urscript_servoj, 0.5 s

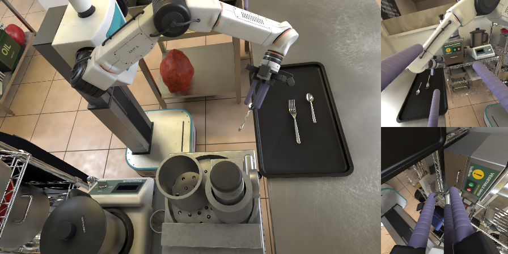R joints 121 -12 2 64 6 -121 30, 633 -285 170, -44 -71 -54, 61 -68 40, 34. L joints 136 43 31 98 60 -75 87, 601 75 359, -7 -100 -7, -100 6 3, 116. Torso joints 762. Camera 567 -784 940, -18 47 -86, 98 3 -19
servoj([2.1089, -0.2065, 0.0336, 1.1237, 0.1093, -2.1138, 0.5281]) # right
rq_move(181) # right
servoj([2.3705, 0.7457, 0.5482, 1.7095, 1.0519, -1.3037, 1.5173]) # left
rq_move(0) # left
set_torso([0.762])

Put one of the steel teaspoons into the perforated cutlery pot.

servoj([2.2071, -0.1946, -0.1051, 1.2395, 0.4785, -2.3103, 0.8209]) # right
rq_move(190) # right
servoj([2.3719, 0.7464, 0.5479, 1.7095, 1.0517, -1.3041, 1.5187]) # left
